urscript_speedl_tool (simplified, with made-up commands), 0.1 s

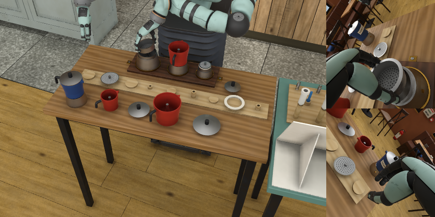R -308 817 1178, 0 100 0, -3 0 -100, 24, tips 13 21 104, 18 57 105, 4 58 105. L -79 875 1194, 2 100 4, 83 -4 55, 68, tips 13 0 105, 18 -83 106, 3 -78 106. Base. Camera 1788, -1 73 69, 100 1 0

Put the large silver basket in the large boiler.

right: speedl(in_tool([0.000, 0.000, 0.000, 0.00, 0.00, 0.00]), a=5)
right: rq_move(178)
right: set_thumb([0.000, 0.000, 0.000])
right: set_index([0.000, 0.000, 0.000])
right: set_middle([0.000, 0.000, 0.000])
left: speedl(in_tool([-0.006, 0.003, 0.010, 0.00, 0.22, 0.01]), a=5)
left: rq_move(87)
left: set_thumb([0.000, 0.000, 0.000])
left: set_index([0.000, 0.000, 0.000])
left: set_middle([0.000, 0.000, 0.000])
set_base([0.000, 0.000, 0.00])
